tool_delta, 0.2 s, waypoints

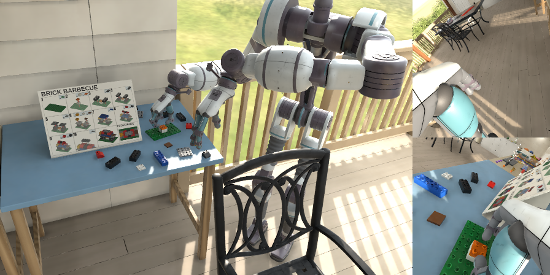R -161 988 1563, 5 99 -10, -81 -2 -59, 20, tips 24 30 134, 25 84 135, 9 55 81. L 47 677 1041, 0 100 0, 54 0 84, 119, tips 21 13 152, 30 -130 154, 6 -130 154. Base. Camera 1803, 4 56 83, 100 -7 0

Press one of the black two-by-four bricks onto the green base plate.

R502500479500500500501t500500500i500503500m500500507 L500500500 B500500500
